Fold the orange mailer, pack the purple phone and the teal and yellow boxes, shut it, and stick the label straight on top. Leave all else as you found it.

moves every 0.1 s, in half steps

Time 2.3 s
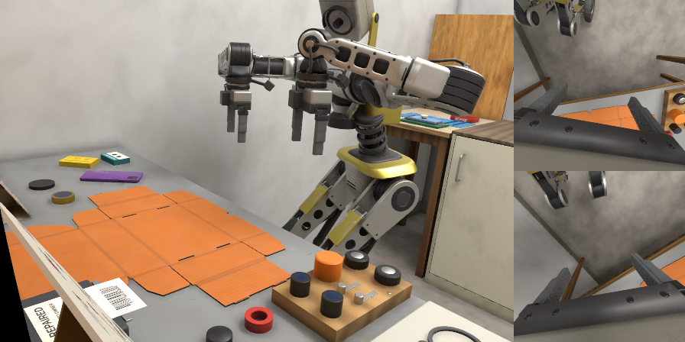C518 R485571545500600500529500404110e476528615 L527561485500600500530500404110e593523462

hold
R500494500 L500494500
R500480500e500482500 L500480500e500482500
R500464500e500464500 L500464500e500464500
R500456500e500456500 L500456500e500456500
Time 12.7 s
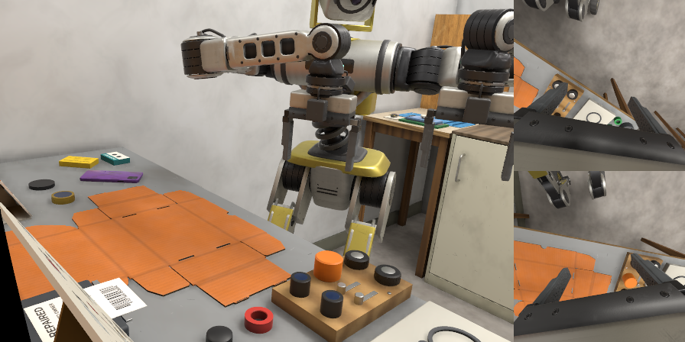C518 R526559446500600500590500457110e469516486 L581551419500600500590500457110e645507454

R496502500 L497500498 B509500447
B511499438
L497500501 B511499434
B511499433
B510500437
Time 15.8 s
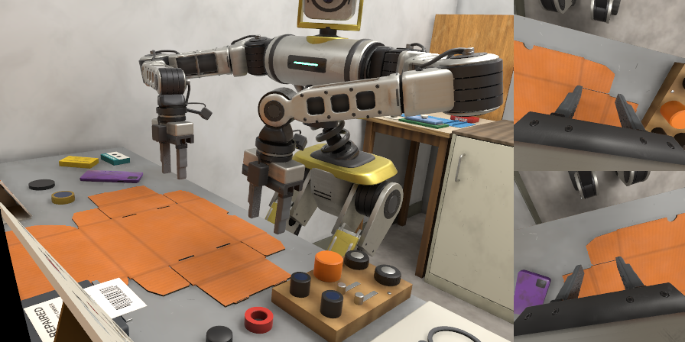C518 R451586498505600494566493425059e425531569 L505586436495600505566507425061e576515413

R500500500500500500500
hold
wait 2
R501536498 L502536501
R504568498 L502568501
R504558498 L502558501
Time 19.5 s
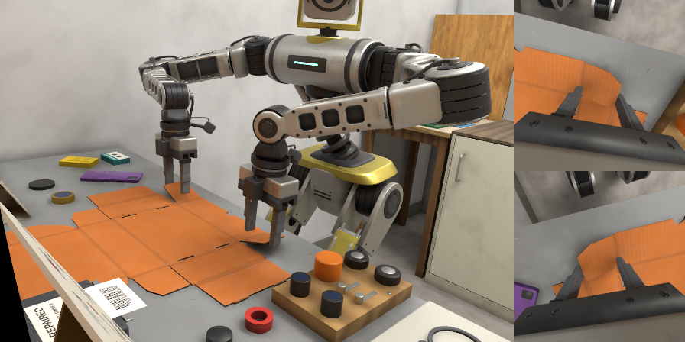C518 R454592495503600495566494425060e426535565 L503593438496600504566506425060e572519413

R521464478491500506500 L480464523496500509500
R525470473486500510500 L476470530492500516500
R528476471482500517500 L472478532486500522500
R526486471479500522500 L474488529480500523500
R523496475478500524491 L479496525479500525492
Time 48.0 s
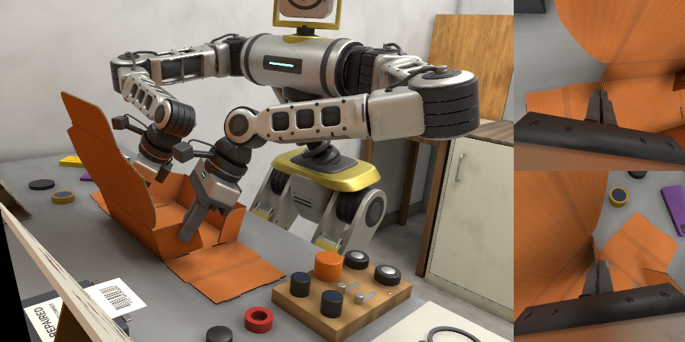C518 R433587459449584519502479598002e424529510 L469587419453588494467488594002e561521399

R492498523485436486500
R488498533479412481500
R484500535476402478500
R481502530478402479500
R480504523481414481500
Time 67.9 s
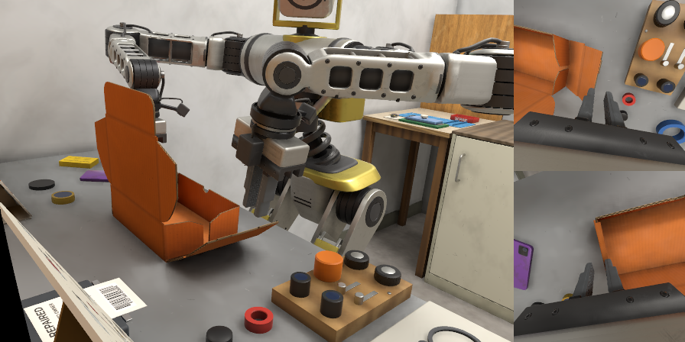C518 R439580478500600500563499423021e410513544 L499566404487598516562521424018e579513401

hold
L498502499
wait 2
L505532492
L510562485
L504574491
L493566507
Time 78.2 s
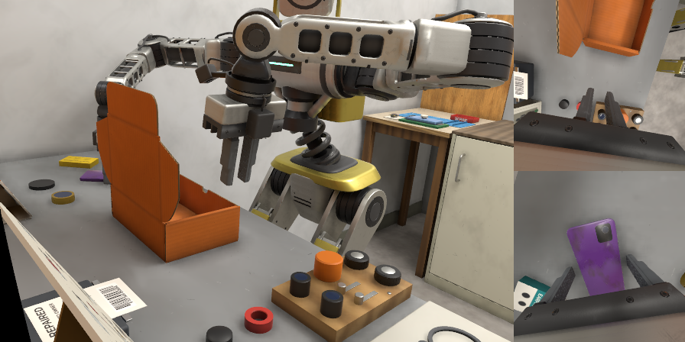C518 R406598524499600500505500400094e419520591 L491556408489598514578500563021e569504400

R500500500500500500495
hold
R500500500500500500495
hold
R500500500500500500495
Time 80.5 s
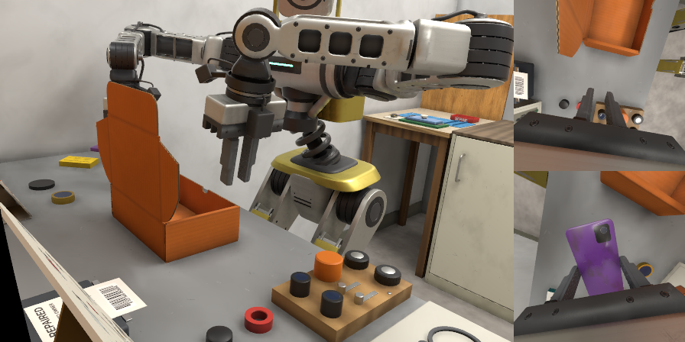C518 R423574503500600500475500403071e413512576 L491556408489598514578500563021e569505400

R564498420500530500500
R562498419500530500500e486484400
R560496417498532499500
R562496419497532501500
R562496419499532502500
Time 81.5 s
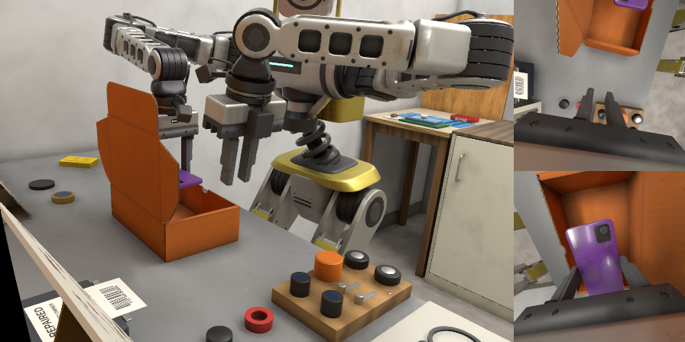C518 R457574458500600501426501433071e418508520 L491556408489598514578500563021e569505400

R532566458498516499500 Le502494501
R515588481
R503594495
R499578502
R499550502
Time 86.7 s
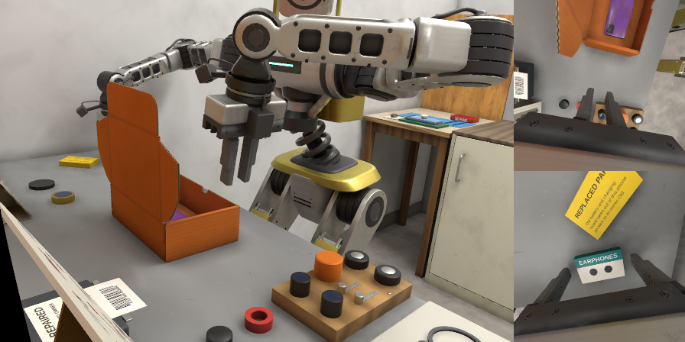C518 R395596562500600500429500570109e441522614 L491556408489598514578500563021e569504400

R500510500
hold
hold
R500500500500500500497
hold
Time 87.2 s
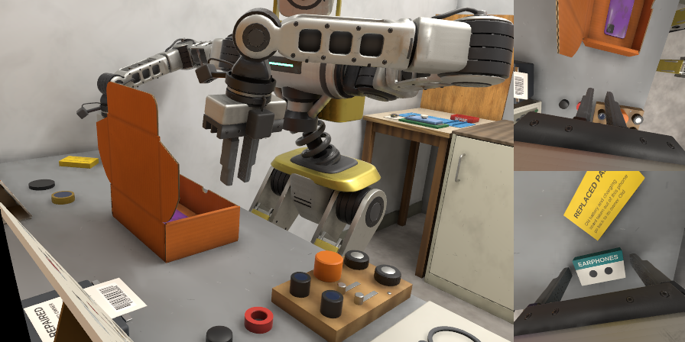C518 R395597562500600500429500570106e441522614 L491556408489598514578500563021e569504400

R500500500500500500497
hold
R500498500500500500497
hold
R500500500500500500497
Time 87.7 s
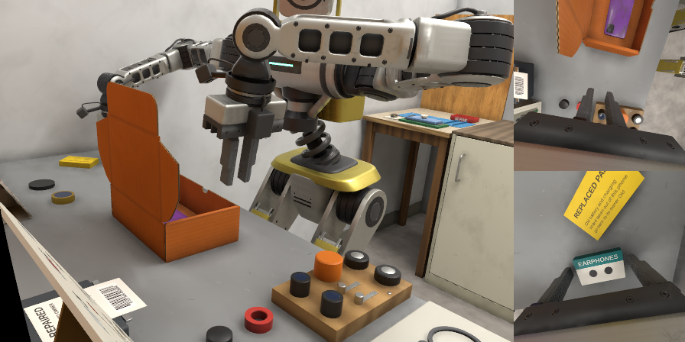C518 R395597562500600500429500570100e441522614 L491556408489598514578500563021e569504400

hold
R500500500500500500497
hold
R500500500500500500497
hold
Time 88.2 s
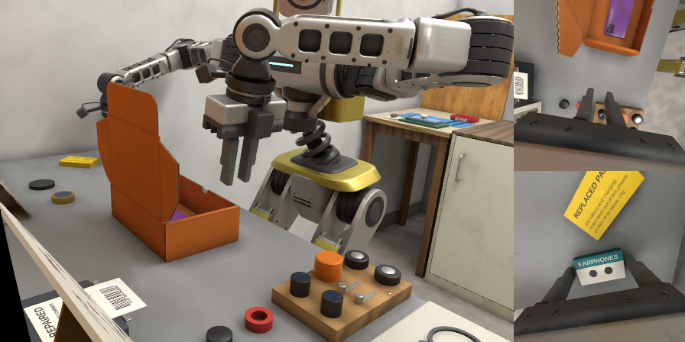C518 R395597562500600500429500570091e441522614 L491556408489598514578500563021e569504400

R500500500500500500497
hold
R500500500500500500497
hold
R500500500500500500497
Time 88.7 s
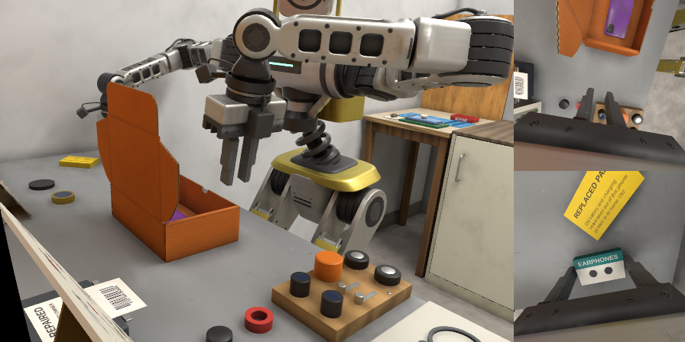C518 R395597562500600500429500570082e441522614 L491556408489598514578500563021e569504400

hold
R500500500500500500497
hold
R500500500500500500497
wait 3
R500454500
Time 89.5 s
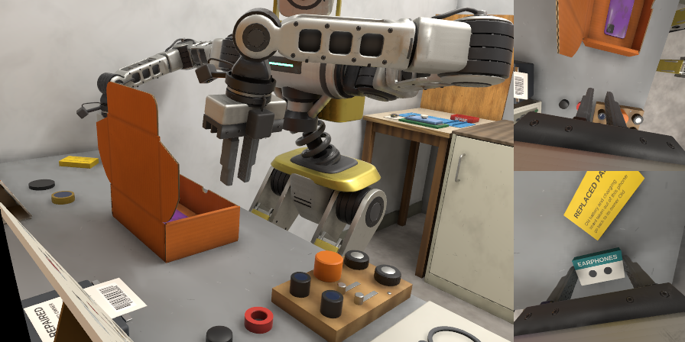C518 R395597562500600500429499570079e441522614 L491556408489598514578500563021e569504400

R502410497
R511398483500494500500
R523412465500486500500e491504492
R537440438501476498500e476500485
R549468420501470498500
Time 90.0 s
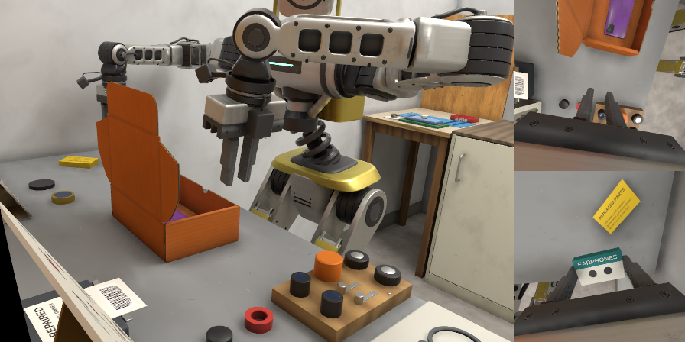C518 R400575554499600500422500562079e440522614 L491556408489598514578500563021e569504400

R555488411500468500500
R556498410498466499500
R557500411499466497500
R557498408500466500500
R557498408500466500500
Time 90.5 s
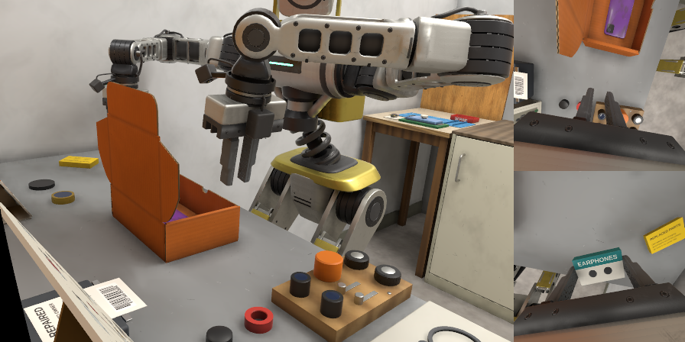C518 R416573529500600501406499534079e425517600 L491556408489598514578500563021e569504400

R556500410498468499500
R556500410498468499500e450470408
R556498410498466499500
R554496409500466500500
R556500410500466500500
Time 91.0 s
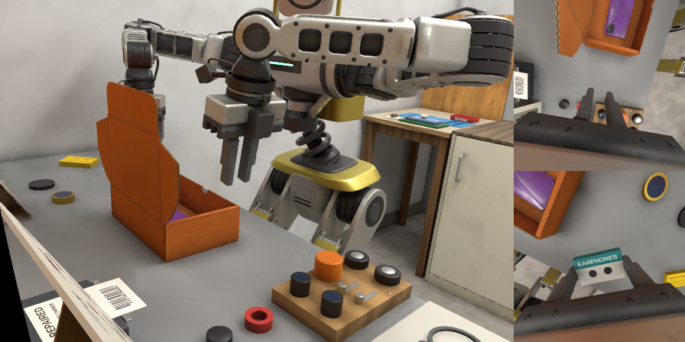C518 R431573503500600501400500503079e412510572 L491556408489598513578500563021e569504400

R556498410498466499500
R556498410498466499500e495484385
R556498410500466500500
R554498409500466500500
R556498410498468499500
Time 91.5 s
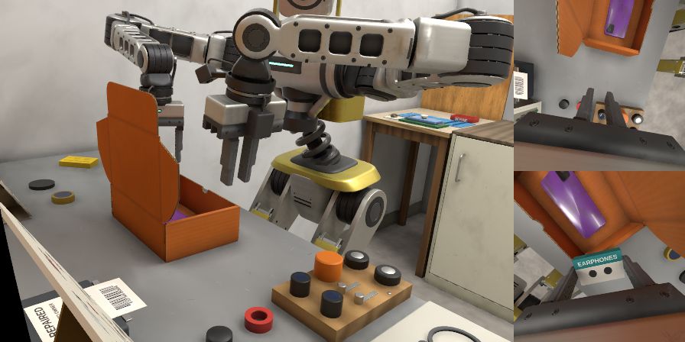C518 R447572478500600501405500470079e411507539 L491556408489598514578500563021e569504400

R556498410498468499500
R556500410498466499500
R556504410497466501500
R550520418499470502500e547508416
R540542431500474500500
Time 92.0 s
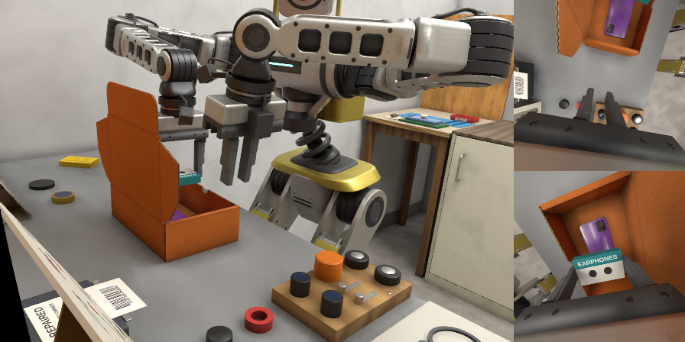C518 R461573455500600500417500444079e422508512 L491556408489598514578500563021e569504400

R522574459498484499500
R506594487
R498580499
R497554501
R499526502
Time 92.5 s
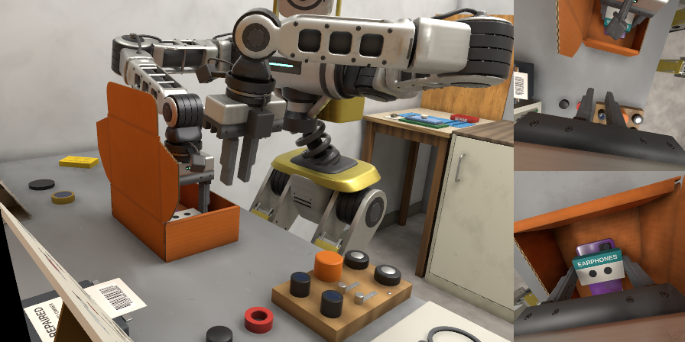C518 R465592448500600500423500437079e426519506 L491556408489598514578500563021e569504400

R499508502
hold
hold
R499502502500500500515
hold
hold
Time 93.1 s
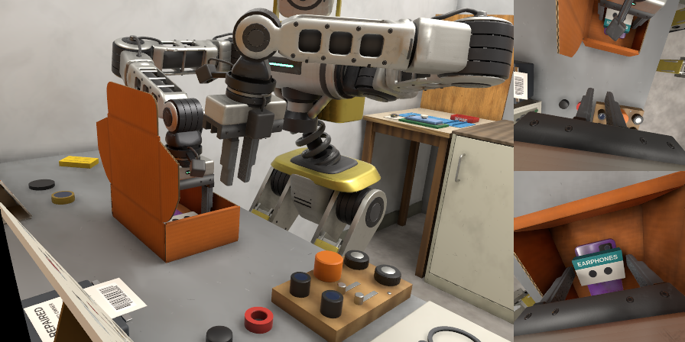C518 R465595448500600500423500437094e426520506 L491556408489598514578500563021e569504400

hold
R500474500
R498430499
R494406510500498500500
R484408528500494500500
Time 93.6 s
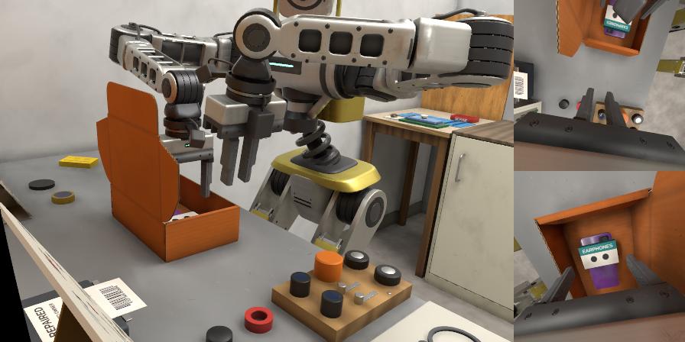C518 R464579450500600500423500436094e424513508 L491556408489598514578500563021e569504400

R470432550500490500500
R455464573502486501500
R445486589502482501497
R444492590500482500500e458492599
R443496589501482498500e466492604
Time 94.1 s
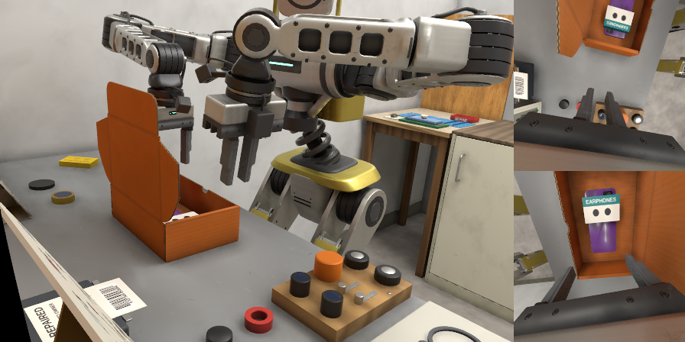C518 R451571471500600499434499425091e413507530 L491556408489598514578500563021e569504400

R439498587503482499500
R436500585502482501500
R433500583502482501500
R429502580502482501500
R425504576502482501500
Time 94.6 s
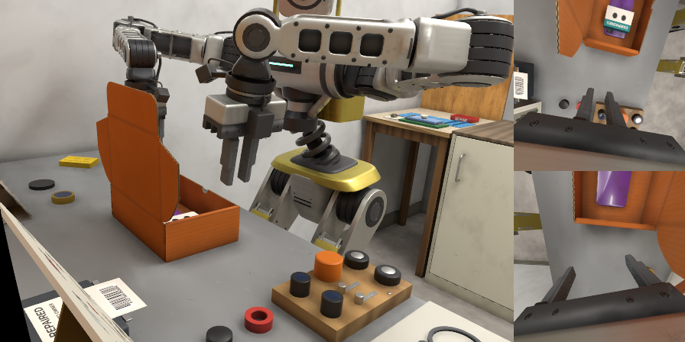C518 R434571492500600500447500415091e410509560 L491556408489598514578500563021e569504400

R424504574500482500497
R424504574500482500497
R425506573502482501500
R423506572502482501500
R422504573502482501500
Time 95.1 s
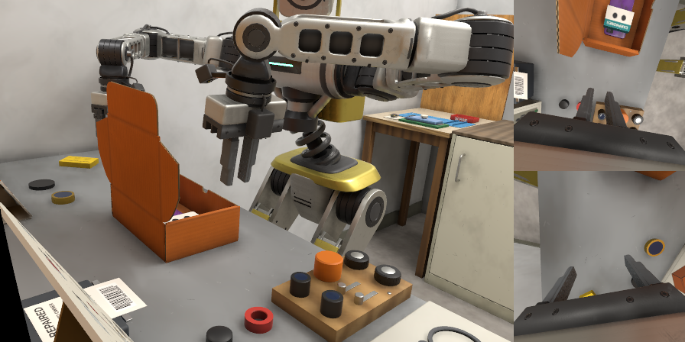C518 R413573513500600500462500408088e416514585 L491556408489598514578500563021e569504400

R422504573502482501500
R423506572500482500500
R425506573500482500500
R424504574502482501497
R422504573502480501497
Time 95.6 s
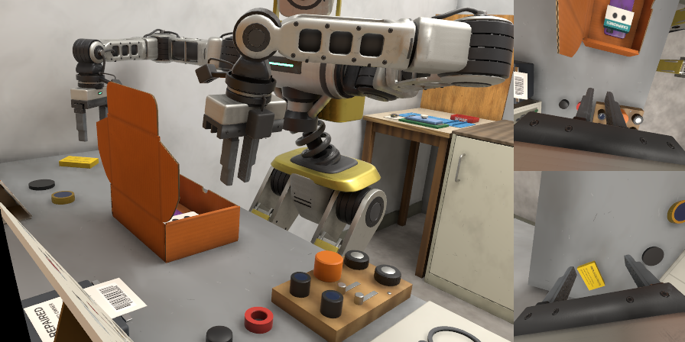C518 R389574536500600500480500402085e424517598 L491556408489598514578500563021e569504400

R426504571502482501500
R431504567502484501500
R446504551499486502500
R470502528499492502500
R488500511
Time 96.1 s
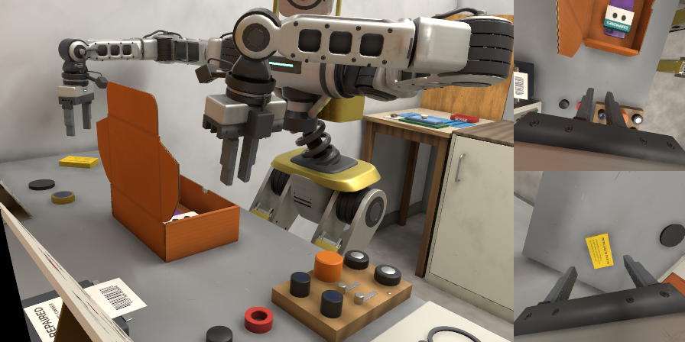C518 R376575549500600499491499400085e426518601 L491556408489598514578500563021e569504400

hold
hold
hold
R498534499
R497568501
R496580502
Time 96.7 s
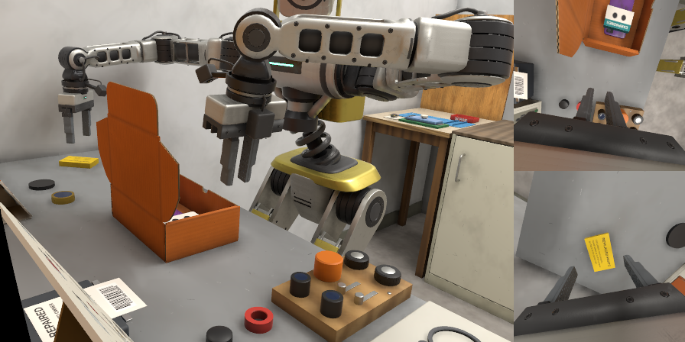C518 R375582550500600500491500400085e426518600 L491556408489598514578500563021e569504400

R497574501
R500560500
R500544500
R500524500
R500510500
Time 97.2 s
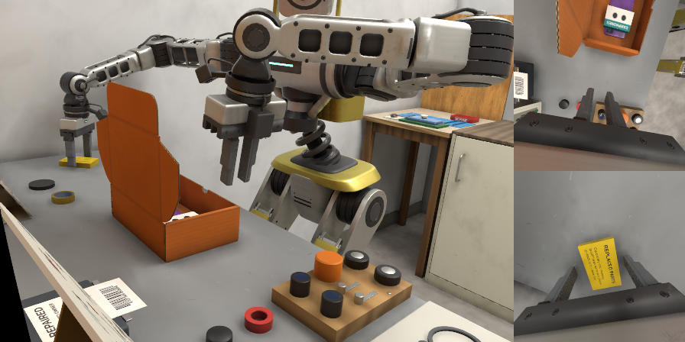C518 R374597550500600500491500400085e424520598 L491556408489598514578500563021e569504400

hold
hold
R500500500500498500497
hold
R500500500500500500497
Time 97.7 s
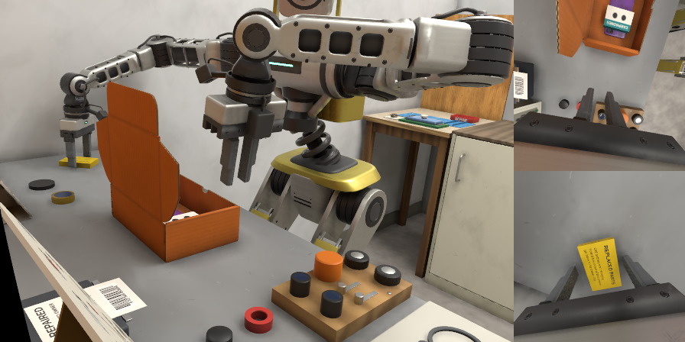C518 R374597550500600500492500400080e424520598 L491556408489598514578500563021e569504400

hold
R500500500500500500497
hold
R500500500500500500497
hold
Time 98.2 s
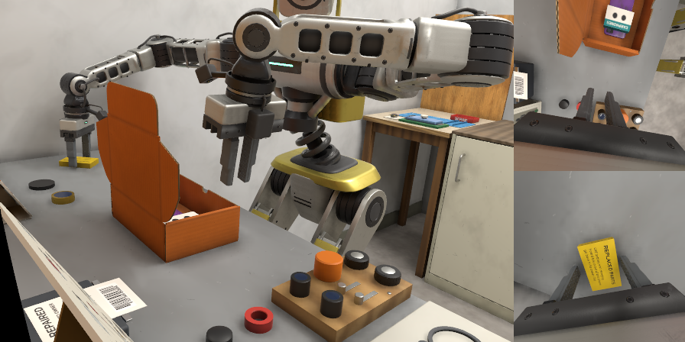C518 R374597550500600500492500400074e424520598 L491556408489598514578500563021e569504400

R500500500500500500497
hold
R500500500500500500497
hold
R500500500500500500497
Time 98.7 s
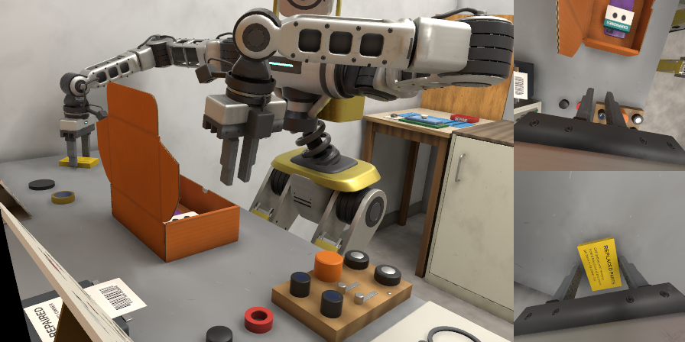C518 R374597550500600500492500400065e424520598 L491556408489598514578500563021e569504400

hold
R500500500500500500497
hold
R500500500500500500497
hold
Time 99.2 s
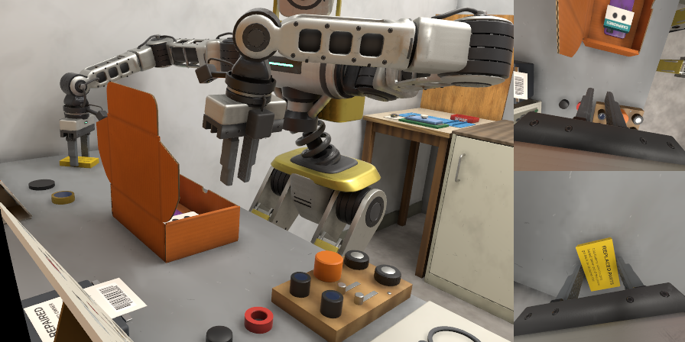C518 R374597550500600500492500400059e424520598 L491556408489598514578500563021e569504400

R500500500500500500497
hold
R500500500500500500497
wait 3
R500456500
R504412498
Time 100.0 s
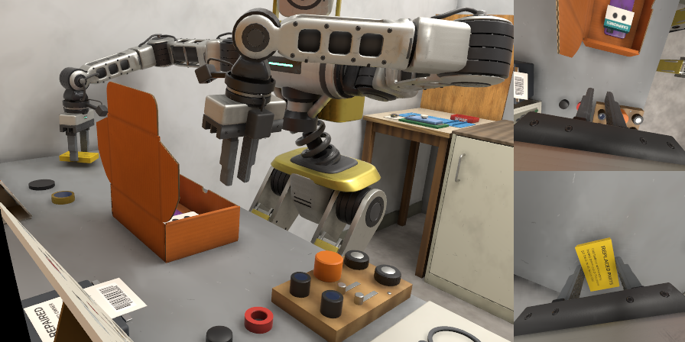C518 R374591550500600500492500400055e424520599 L491556408489598514578500563021e569504400

R515398488500504500500
R528410475501510498500
R547438457501514498500
R565466440500518500500
R575484432500520500500
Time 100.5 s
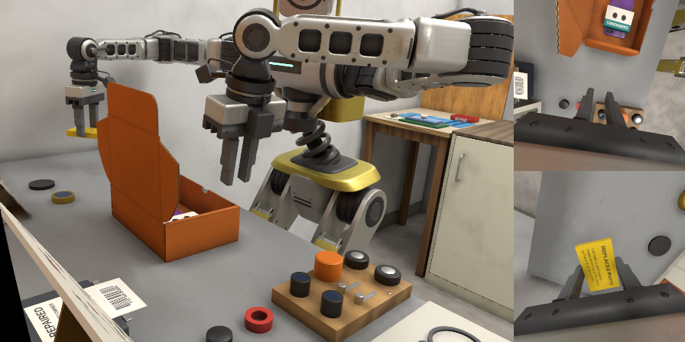C518 R387573539500600500480500402055e425518600 L491556408489598514578500563021e569504400

R578494431500522500500
R578498431498522499500
R578498431498522499500e477490466 Le500502500
R578496431499522497500
R578494431501522498500
